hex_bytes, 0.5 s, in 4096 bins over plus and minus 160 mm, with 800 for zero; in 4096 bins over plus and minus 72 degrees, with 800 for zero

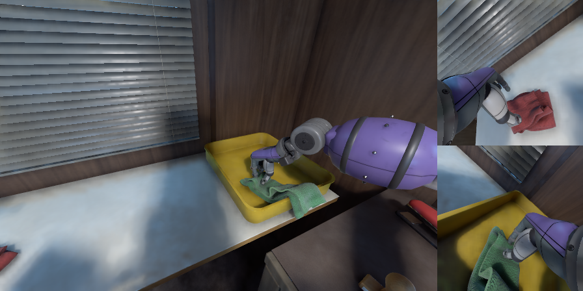R 133 354 403, -1 100 1, -59 -2 80, 3, tips 16 32 124, 17 56 126, 6 44 74, -10 40 65. L -509 284 140, 0 100 0, 39 0 -92, 42, tips 15 -8 124, 15 -86 125, 6 -44 74, -10 -41 66. Base. Head 12 30. Camera 1231, 0 50 87, 100 0 0

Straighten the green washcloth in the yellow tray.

85D97074181380489BFFF8218CF78182C73C76C8008017D08008017C9800800800800800800913800800800800800800800800800800800800800800800800800
